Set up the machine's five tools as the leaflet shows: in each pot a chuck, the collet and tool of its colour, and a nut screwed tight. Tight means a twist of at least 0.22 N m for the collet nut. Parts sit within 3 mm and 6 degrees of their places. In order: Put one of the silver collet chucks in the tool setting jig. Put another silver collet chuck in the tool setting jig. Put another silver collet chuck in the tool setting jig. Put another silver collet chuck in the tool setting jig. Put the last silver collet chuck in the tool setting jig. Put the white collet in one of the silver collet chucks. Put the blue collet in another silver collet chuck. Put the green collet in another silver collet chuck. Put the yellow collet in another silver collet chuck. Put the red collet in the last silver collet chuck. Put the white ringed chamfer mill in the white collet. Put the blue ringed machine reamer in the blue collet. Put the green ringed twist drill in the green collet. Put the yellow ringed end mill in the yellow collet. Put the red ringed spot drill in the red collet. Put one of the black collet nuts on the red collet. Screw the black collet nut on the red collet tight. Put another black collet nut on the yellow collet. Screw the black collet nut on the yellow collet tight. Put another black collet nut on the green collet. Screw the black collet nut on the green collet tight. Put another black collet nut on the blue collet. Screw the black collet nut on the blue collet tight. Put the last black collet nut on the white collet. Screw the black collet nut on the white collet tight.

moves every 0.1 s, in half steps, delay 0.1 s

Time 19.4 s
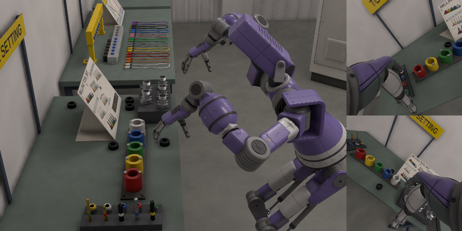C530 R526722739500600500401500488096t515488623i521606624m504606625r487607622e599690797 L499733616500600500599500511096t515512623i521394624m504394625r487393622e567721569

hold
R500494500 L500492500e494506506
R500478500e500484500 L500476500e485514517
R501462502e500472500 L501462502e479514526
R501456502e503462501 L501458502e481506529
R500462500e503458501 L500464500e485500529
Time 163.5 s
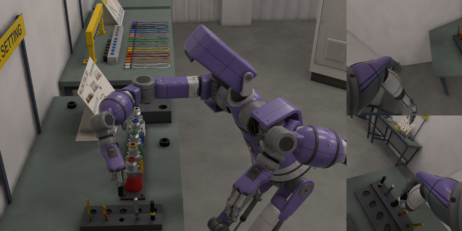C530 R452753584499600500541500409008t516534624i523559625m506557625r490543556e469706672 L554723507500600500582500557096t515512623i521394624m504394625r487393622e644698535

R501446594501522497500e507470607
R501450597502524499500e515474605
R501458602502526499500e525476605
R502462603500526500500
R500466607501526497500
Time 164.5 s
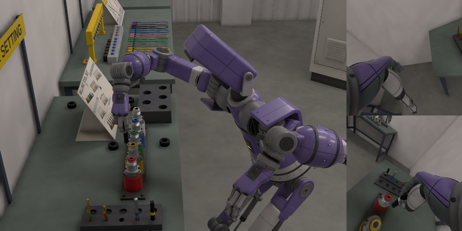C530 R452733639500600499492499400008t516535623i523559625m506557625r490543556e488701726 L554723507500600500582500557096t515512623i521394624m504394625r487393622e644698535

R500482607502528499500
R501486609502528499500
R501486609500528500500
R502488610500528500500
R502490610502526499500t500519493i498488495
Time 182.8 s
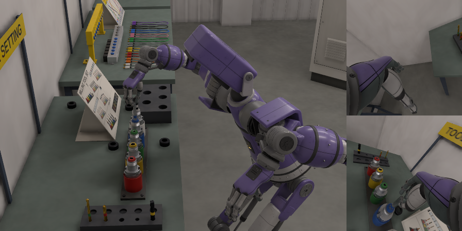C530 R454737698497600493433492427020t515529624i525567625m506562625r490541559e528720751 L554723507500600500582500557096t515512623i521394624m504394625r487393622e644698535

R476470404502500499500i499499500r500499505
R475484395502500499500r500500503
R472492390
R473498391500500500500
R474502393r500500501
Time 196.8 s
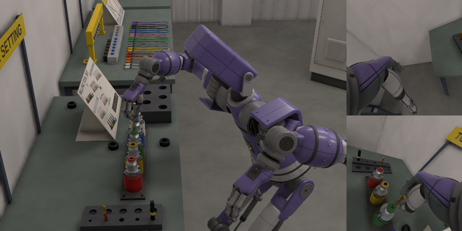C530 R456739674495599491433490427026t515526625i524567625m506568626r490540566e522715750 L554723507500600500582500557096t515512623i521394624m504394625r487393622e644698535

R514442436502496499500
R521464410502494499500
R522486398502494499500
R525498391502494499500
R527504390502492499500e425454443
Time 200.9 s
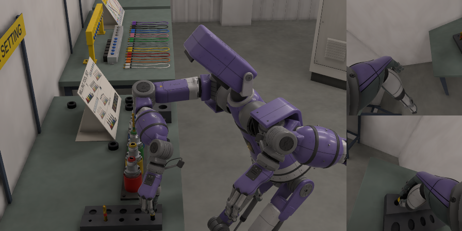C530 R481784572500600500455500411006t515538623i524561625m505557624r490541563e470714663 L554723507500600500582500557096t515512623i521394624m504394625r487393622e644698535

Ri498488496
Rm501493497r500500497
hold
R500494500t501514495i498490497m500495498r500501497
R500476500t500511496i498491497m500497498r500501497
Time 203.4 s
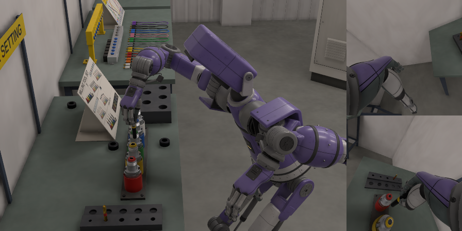C530 R459731643498600497455497411006t516537624i524560625m506557625r490543555e496703735 L554723507500600500582500557096t515512623i521394624m504394625r487393622e644698535

R493528526
R498520508
hold
hold
hold
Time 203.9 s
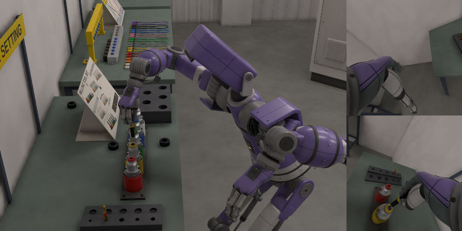C530 R457736649498600498455497411006t516537624i524560625m506557625r490543555e499705737 L554723507500600500582500557096t515512623i521394624m504394625r487393622e644698535

hold
R498506501498500501500
R498516504498500504500
R500528504498500504500
R501534502
R500532500
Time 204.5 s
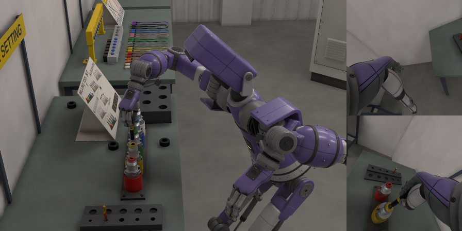C530 R457742649496600496455495411006t516537624i524560625m506557625r490543555e501707739 L554723507500600500582500557096t515512623i521394624m504394625r487393622e644698535

R500526500
R500520500
R500516500
R500508500
hold
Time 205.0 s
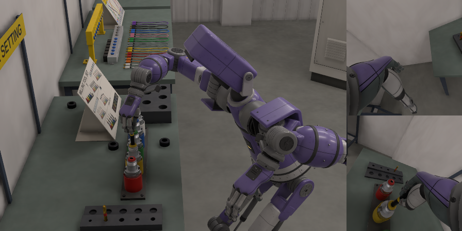C530 R457747649496600496455495411006t516537624i524560625m506557625r490543555e501708739 L554723507500600500582500557096t515512623i521394624m504394625r487393622e644698535

R500500500
Ri497486495m499493497
R500502500
R500514500
R500528500
R500532500
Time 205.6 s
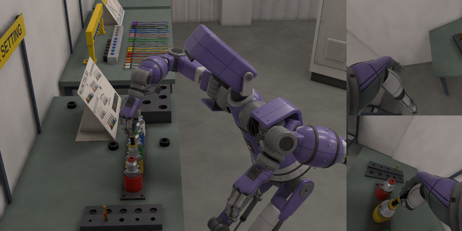C530 R457750649496600496455495411005t515538624i524560625m506556625r490543555e501709739 L554723507500600500582500557096t515512623i521394624m504394625r487393622e644698535

R500530500
R500522500
R500516500
R500510500
hold
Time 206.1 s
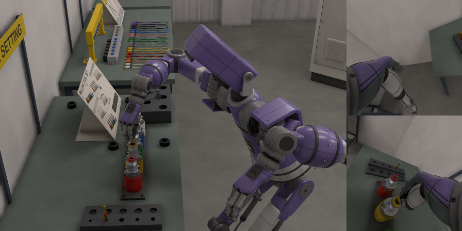C530 R457755649496600496455495411005t515538624i524560625m506556625r490543555e502710739 L554723507500600500582500557096t515512623i521394624m504394625r487393622e644698535

hold
Rt502514495i498489496m500495498
R498502501t501505499i499496499m500498499
Rt500499500i500501500m500501500
R500496500
R500478500i500501500m500501500
R500452500t500499500i500501500m500502500
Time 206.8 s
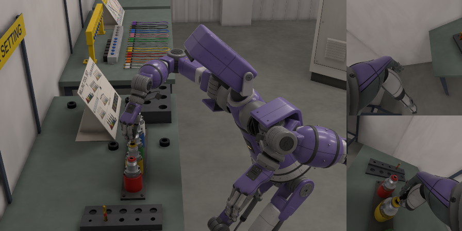C530 R457753649496600496455495411009t515535624i525562626m505557625r490543555e502710739 L554723507500600500582500557096t515512623i521394624m504394625r487393622e644698535

R499430498t500495500i500504500m500506500r500500501e495480496 Le500500500
R499418491500502500500t500491500i499507499m500508500r500498505
R490434459500504500500i499505499r500499506
R481458422502506499500t500496500i499501500m501504500r500499506
R474480398502506499500r500499506
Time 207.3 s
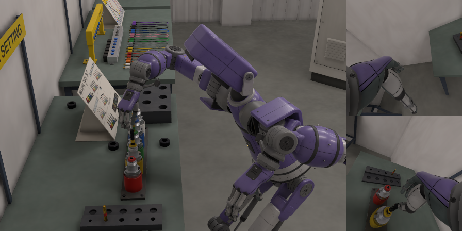C530 R455737641496600497453495412025t515527624i524568625m506566625r490541561e494703732 L554723507500600500582500557096t515512623i521394624m504394625r487393622e644698535

R473496391502508499500e428462411
R474508393500510500500e440464410
R475512395500510500500
R475518395500510500500
R473524396500510500500
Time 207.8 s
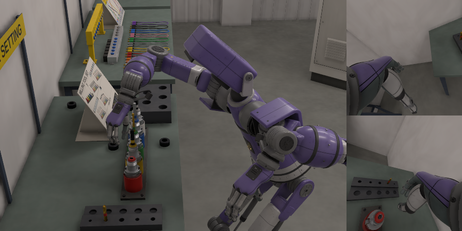C530 R448738612498600499445498416024t515527624i523567626m506566625r490540565e477695707 L554723507500600500582500557096t515512623i521394624m504394625r487393622e644698535

R474532398500510500500
R474538398499510498500e472498394
R475544402500510500500e480506399
R476548404500510500500e484520398
R476560408500510500500r500500501e490530399
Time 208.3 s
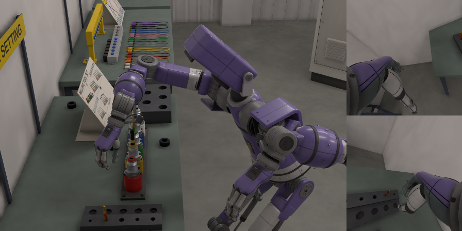C530 R442748585500600500438500421024t515527624i523567626m506566625r490540565e470696679 L554723507500600500582500557096t515512623i521394624m504394625r487393622e644698535

R477570417498510501500e497534407
R483578437498508501500
R487580454498506501500
R492568477500504500500
R496548493
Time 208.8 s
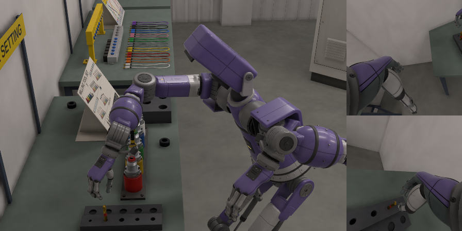C530 R438767569500600500433500426024t515527624i523567626m506567625r490540566e470706660 L554723507500600500582500557096t515512623i521394624m504394625r487393622e644698535

R498526501
hold
hold
hold
hold
R500520500t500501500i500498500m500499500
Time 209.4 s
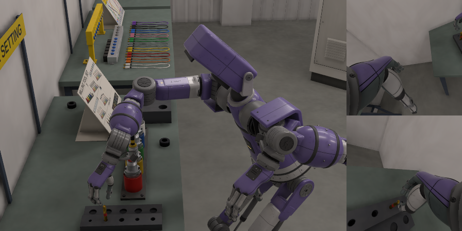C530 R438770569500600500433500426024t515527624i523567626m506567625r490540566e470708660 L554723507500600500582500557096t515512623i521394624m504394625r487393622e644698535

R498542501t500504499i500497499r500500499e500516493
R501556502t500502500i500498500
R501556502i500499500
R500552500t501504499i500498499m500498499r500500499
R500542500t500503500i500496500m500496500r500500501
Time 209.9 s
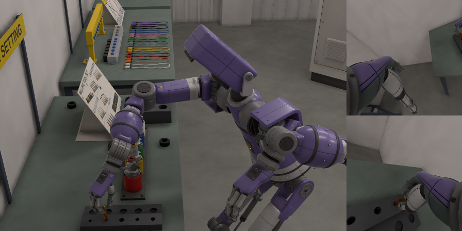C530 R438783570500600500433500426019t515530624i523564625m506565625r490540565e471715659 L554723507500600500582500557096t515512623i521394624m504394625r487393622e644698535

R500524500t500503500i500496500r500500501
Rm500497501
Rt500502500i500496500m500496500
R500500500t500503500i500496500m500496500
Ri500496500m500495500
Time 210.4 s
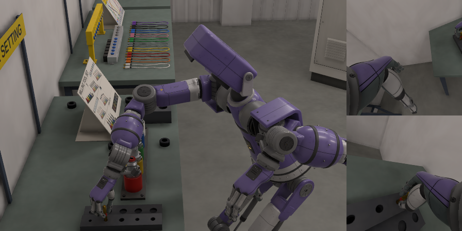C530 R438786570500600500433500426009t515534624i524558625m506559625r490540566e471717659 L554723507500600500582500557096t515512623i521394624m504394625r487393622e644698535

Rt500503500i500495500m500496500
Rt500498500i500501500m500495500
Ri500501500m500495500
Rt499500500i500499500m499500500
Rt500506499i499495499m500499499r500500499
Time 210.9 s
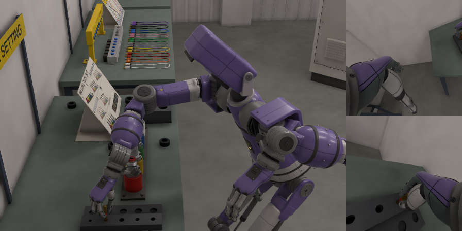C530 R438786569500600500433500426007t515533624i524557626m506553625r490540566e471717658 L554723507500600500582500557096t515512623i521394624m504394625r487393622e644698535

Rt501509498i499494498m500499498r500500497
Rt501507499
Rt501507498m500498499r500500497
Rt501508498i499494498r500500497
Rt502509497m500497499r500500497
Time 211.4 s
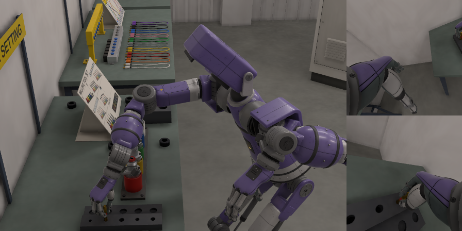C530 R438786569500600500433500426003t514536624i524555625m506554624r490540562e471717658 L554723507500600500582500557096t515512623i521394624m504394625r487393622e644698535

Rr500500497
R500496500i498493498r500500497
R500476500
R500452500r500501498
R501432502e498458511
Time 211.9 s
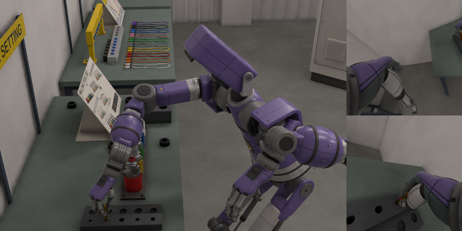C530 R438781570500600500433500426002t515536624i524555626m507553624r490540558e471714659 L554723507500600500582500557096t515512623i521394624m504394625r487393622e644698535

R503418505e498448516
R507406519499500503500t502511497i498491497m499497499r500501499e497444533
R513402535t502512496m499496498e497446547
R520408554498500501500t502513496i498490496e497446566
R526418566498500501500r499501499
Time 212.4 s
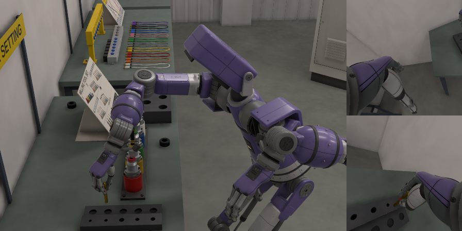C530 R440758577498600499433498426001t514537624i524555626m506551624r490542557e470700670 L554723507500600500582500557096t515512623i521394624m504394625r487393622e644698535

R531424578497500502500i497489496m500497499
R534434585t504512496m500498500
R535444592498500501500
R536454593498500501500e525482598
R538462599498500501500e533488603
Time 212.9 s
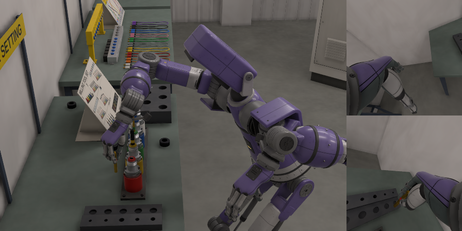C530 R449741599495600495433494426000t514538624i524556626m506550624r489543556e474693695 L554723507500600500582500557096t515512623i521394624m504394625r487393622e644698535

R539470601498500501500e539498601
R537484595e541510597
R534498585500500500500
R522516560i497487495m500499500
R510526530
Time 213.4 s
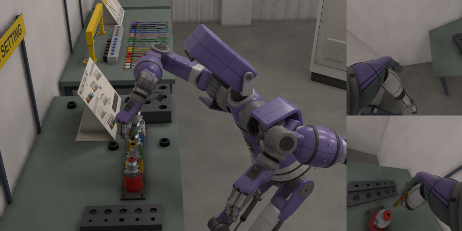C530 R458738622494600494433491426000t514538624i524556626m506550624r489543556e484696719 L554723507500600500582500557096t515512623i521394624m504394625r487393622e644698535

R503520508
hold
hold
hold
hold
R498506504495500496500
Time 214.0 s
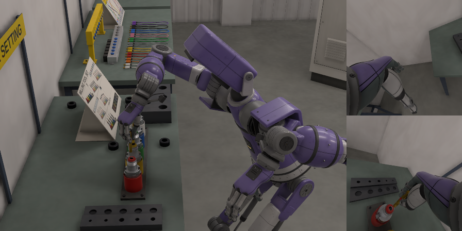C530 R458740623494600494433492426000t514538624i524555626m506550624r489543556e484697720 L554723507500600500582500557096t515512623i521394624m504394625r487393622e644698535

R497516507490500492500
R499524506
R501528502
R500524500
R500520500
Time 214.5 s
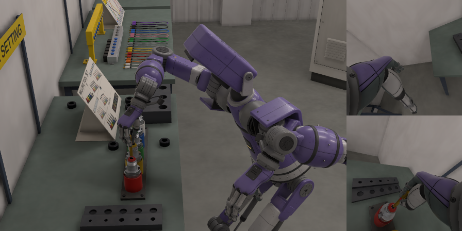C530 R458746624498599490433491427000t514538624i524555626m506550624r489543556e485701722 L554723507500600500582500557096t515512623i521394624m504394625r487393622e644698535

R500518500
R500514500
R500508500
Rt505512496i496487494m501500500
R500500500
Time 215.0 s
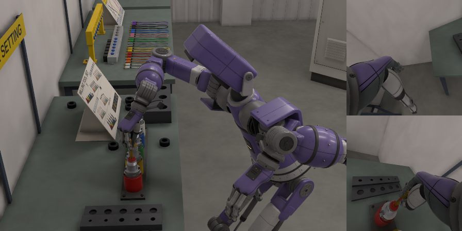C530 R458749624498599490433491427000t514538624i524555626m506550624r489543556e485702722 L554723507500600500582500557096t515512623i521394624m504394625r487393622e644698535

Ri497488495
R500502500
R500514500
R500528500
R500532500
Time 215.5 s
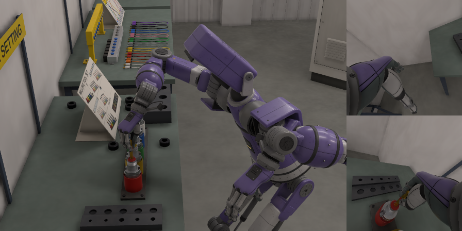C530 R458752624498599490433491427000t515538624i524556626m507550624r489543556e485703722 L554723507500600500582500557096t515512623i521394624m504394625r487393622e644698535

R500530500e499506498
R500524500e499502498
R500516500i497486495m500501501
R500508500
hold
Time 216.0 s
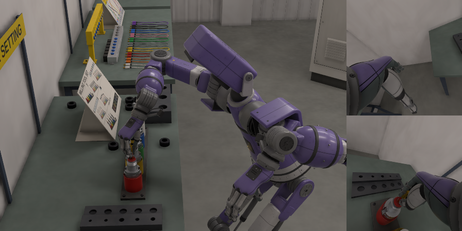C530 R458758624498599490433491426000t515538624i525555626m506550624r489543556e484704722 L554723507500600500582500557096t515512623i521394624m504394625r487393622e644698535

Ri495486494m500501500
hold
Rt503509497i497489496
Rt501503499i500496498
R500502500t500499500i502500500
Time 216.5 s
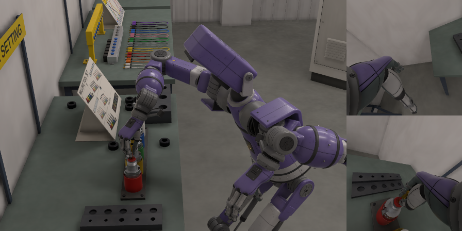C530 R458758624498599490433491426001t515537624i525556626m506550624r489543556e484704722 L554723507500600500582500557096t515512623i521394624m504394625r487393622e644698535

R500500500t500499500i501501500m500502501
R500496500m500501501
R500476500t500499500i500501500m500502501
R500452500t500498500i499502500m500503500
R501428502499500498500t501491500i500510499m500513500r500499503
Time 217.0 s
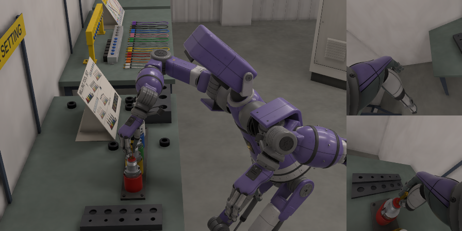C530 R458753624498599490433491427005t515535624i526558626m506552625r489543556e485703722 L554723507500600500582500557096t515512623i521394624m504394625r487393622e644698535

R501416509t500486500i499513499m500517500r500499505
R502418537499500498500t500482500i499516499m500520500r500499505
R506422565498500497500t500482501i498516500m500519501r501499506
R509434587496500493500t500482501i499516500m500518501r501499505
R511446595497500492500t500489500
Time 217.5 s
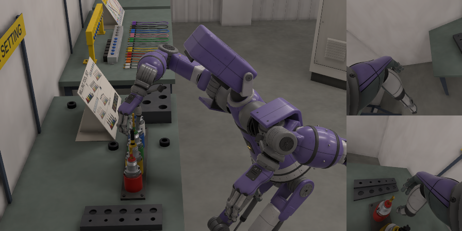C530 R459732636501599487432491427054t515511625i524581626m506580626r490541564e494701732 L554723507500600500582500557096t515512623i521394624m504394625r487393622e644698535

R512456599497498492500t500496500m500506500
R512460604497498492500r500500501
R513468608497500492500
R514476607496500491500
R517486611496500491500
